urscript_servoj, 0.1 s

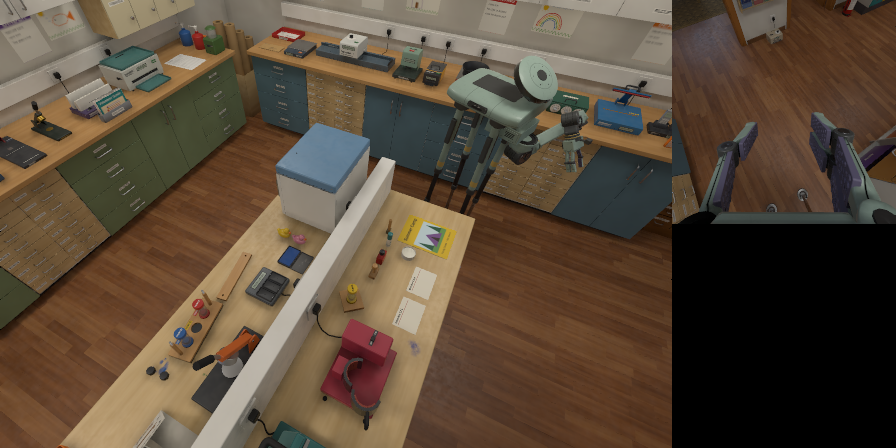R joints -72 107 28 136 67 100 -67, 525 -34 254, 61 -11 -79, -17 -99 0, 66. Torso joints 590. Base. Camera 714 -1848 1384, -48 42 -77, 66 75 1
servoj([-1.2503, 1.8665, 0.4845, 2.3757, 1.1616, 1.7478, -1.1731])
rq_move(114)
set_torso([0.590])
set_base([0.000, 0.000, 0.0000])

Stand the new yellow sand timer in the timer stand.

servoj([-1.2504, 1.8657, 0.4849, 2.3762, 1.1625, 1.7473, -1.1727])
set_base([0.038, 0.003, -0.0241])
